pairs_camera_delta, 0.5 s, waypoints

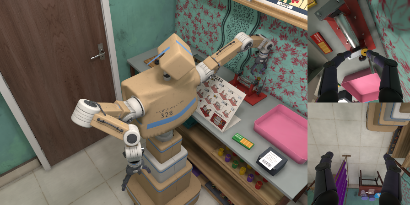R -81 368 1229, 1 72 69, 80 -43 43, 126, tips 0 -74 146, 0 74 147. L 747 -214 1861, 0 72 69, 98 -13 13, 38, tips 0 27 146, 0 -27 147. Base. Camera 1345, -2 -72 -69

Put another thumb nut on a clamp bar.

R: position x=-1 y=-1 z=+1 rotation rx=+0.1 ry=+0.1 rz=-0.1 | L: position x=-1 y=+0 z=+0 rotation rx=+0.0 ry=+0.0 rz=+0.0 grip=+1 thumb thumb_x=+0 thumb_y=+0 thumb_z=+0 index index_x=+0 index_y=+0 index_z=+0 | base forward=-98 left=-42 turn_left=+0.0
